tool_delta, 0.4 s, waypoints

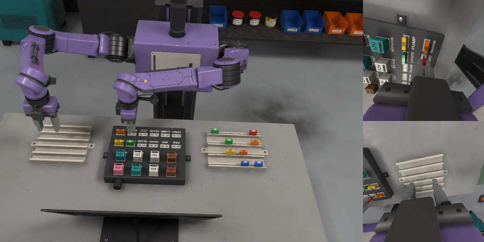R -407 882 762, 0 100 0, -100 0 1, 46. L -139 951 831, 0 100 0, 1 0 100, 8. Base. Camera 1030, 4 74 67, 100 -5 0

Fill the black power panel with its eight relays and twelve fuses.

R500500500500500500500 L499500507501500500492 B500500500
